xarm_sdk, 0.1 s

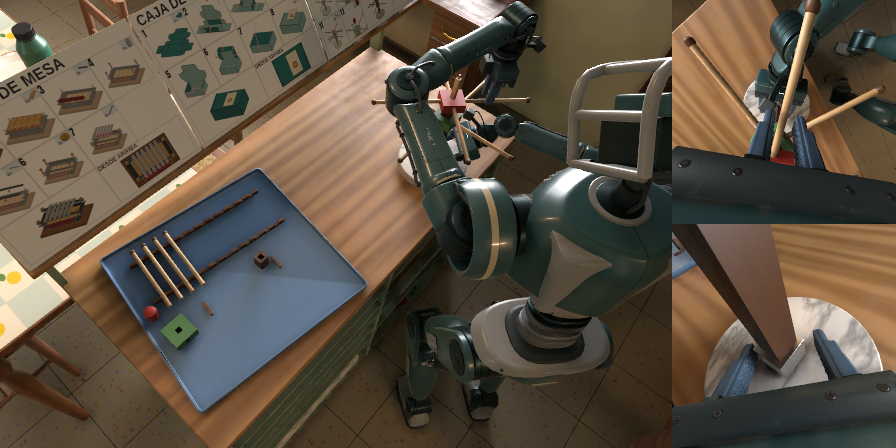R 497 119 860, 3 85 -52, 100 -4 0, 67. L 490 29 1085, 0 0 -100, -100 4 0, 22. Base. Camera -382 544 1916, 53 -10 -84, -11 -99 4
right.set_servo_cartesian([497.5, 118.8, 859.7, 179.9, -58.4, 88.0])
right.set_gripper_position(514)
left.set_servo_cartesian([489.8, 28.9, 1084.7, -180.0, -0.1, -92.5])
left.set_gripper_position(168)
base.move(0.0, 0.0, 0.0)

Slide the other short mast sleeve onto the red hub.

right.set_servo_cartesian([495.1, 114.9, 833.3, 179.8, -55.2, 88.3])
left.set_servo_cartesian([477.7, 30.2, 1105.7, -180.3, -1.6, -91.0])
left.set_gripper_position(307)
base.move(0.0, 0.1, 0.0)
